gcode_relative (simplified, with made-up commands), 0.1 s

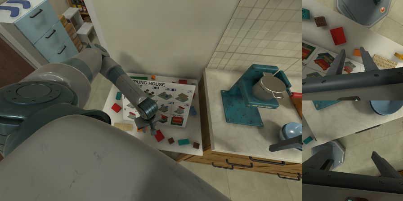R 443 -360 311, 0 0 -100, 0 -100 0, 128. L 301 187 89, 0 1 -100, -86 51 0, 48. Base. Head 34 58. Camera 112 38 801, 43 30 -85, 56 -83 0

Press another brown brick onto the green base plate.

T2 G91 G1 X6.0 Y-26.2 Z-3.1
